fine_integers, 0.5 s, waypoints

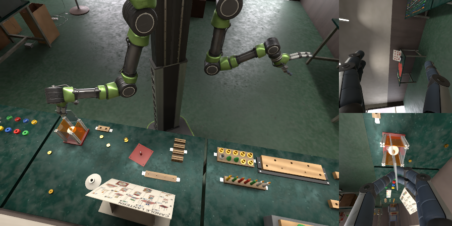R 26 -725 328, -10 -32 -94, 93 -35 2, 0, tips 0 -7 145, 12 7 147, -12 8 146. L 339 663 512, 49 86 -14, -7 -12 -99, 126, tips 0 75 145, 12 -74 147, -12 -74 147. Base. Camera 818 -401 1176, -53 24 -81, 38 92 3
2620,-72534,32804,23938,16463,-3892,0,0,-665,14453,1152,732,14658,-1152,763,14604,33895,66282,51244,-16686,4497,-3828,12610,0,7517,14544,1151,-7405,14655,-1152,-7405,14655,0,0,0

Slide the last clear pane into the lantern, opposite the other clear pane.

-4077,-74616,31419,24791,14017,-4341,0,0,1235,13404,1151,-898,13893,-1151,-831,13808,33899,66290,51237,-16703,4490,-3826,12610,0,7519,14543,1151,-7410,14652,-1152,-7410,14652,-1,-20,1
